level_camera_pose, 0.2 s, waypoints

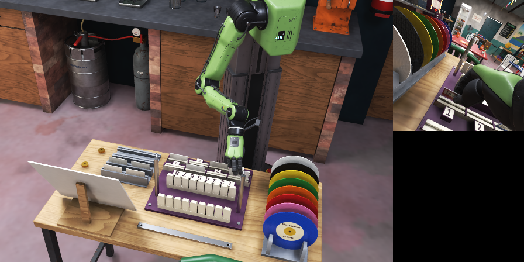R 208 1101 1202, 13 98 -17, -25 -13 -96, 0, tips 15 42 124, 23 54 125, 6 54 125, -10 42 56. Base. Camera 1956, 2 60 80, 100 -4 0
R552775551513598483475487404000t500500500i500500500m500500500r500500500 B500500500

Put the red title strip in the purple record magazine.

R552776551513598484475488404000t502517493i499492497m500492496r500500501
